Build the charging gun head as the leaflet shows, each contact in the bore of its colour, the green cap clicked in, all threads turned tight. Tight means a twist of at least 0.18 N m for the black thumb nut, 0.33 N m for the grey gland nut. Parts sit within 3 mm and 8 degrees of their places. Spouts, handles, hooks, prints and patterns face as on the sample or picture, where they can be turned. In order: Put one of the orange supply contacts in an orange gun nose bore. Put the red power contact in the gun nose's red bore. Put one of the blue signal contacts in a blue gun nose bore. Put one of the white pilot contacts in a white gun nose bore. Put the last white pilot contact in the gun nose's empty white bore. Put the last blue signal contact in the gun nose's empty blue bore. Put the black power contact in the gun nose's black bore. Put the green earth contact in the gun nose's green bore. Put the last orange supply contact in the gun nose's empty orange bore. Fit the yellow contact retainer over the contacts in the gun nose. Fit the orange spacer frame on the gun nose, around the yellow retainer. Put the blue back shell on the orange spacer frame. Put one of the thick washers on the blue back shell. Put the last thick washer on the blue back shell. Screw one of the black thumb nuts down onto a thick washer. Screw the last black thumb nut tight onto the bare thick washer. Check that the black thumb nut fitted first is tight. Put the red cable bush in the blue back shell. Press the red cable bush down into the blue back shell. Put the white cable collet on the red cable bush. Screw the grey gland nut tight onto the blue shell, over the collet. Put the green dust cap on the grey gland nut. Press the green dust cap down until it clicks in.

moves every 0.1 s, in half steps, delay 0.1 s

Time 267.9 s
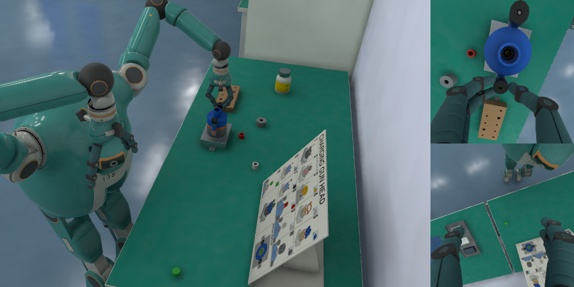C540 R442672427500600500549500587126t500425646i512574647m488574647e372626405 L515735588501600501400501506022t500519645i512479646m488481646e453651621

hold
Li500497500
hold
L502500500i500501500
L516498511
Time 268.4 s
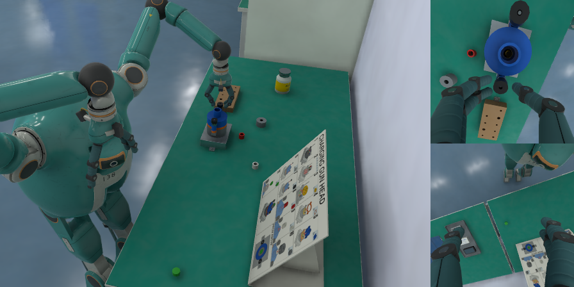C540 R441672427500600500549500587126t500425646i512574647m488574647e372626405 L515735588501600501400501506033t500526645i512475646m488476646e453651621

L531496522
L535498521
L532500514t500499500
L533500500t500497500
L533500488t500496500
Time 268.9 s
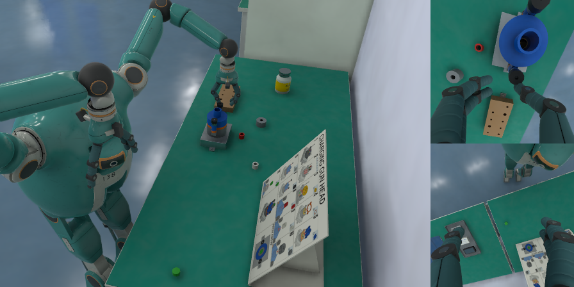C540 R441672427500600500549500587126t500425646i512574647m488574647e372626405 L523735592501600501400501506036t500529646i512476646m488476646e458653621

L527500474500500500500
L517500464t500496499
L499500463t500499500
L486502467
L476502477t500502500
